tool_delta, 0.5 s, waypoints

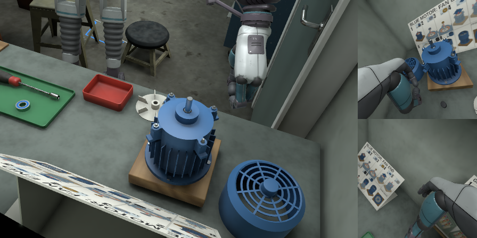R -383 256 434, 0 100 0, -4 0 -100, 119, tips 21 -14 152, 30 130 154, 6 130 155. L 185 466 505, -1 100 3, -9 -3 100, 0, tips 24 -46 133, 27 -71 136, 9 -56 78. Base. Camera 621, 9 73 67, 99 -12 0

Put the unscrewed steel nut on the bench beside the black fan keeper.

R500500500500500500500 L470540606503500486501t501494497i502508496m500500500 B500500500
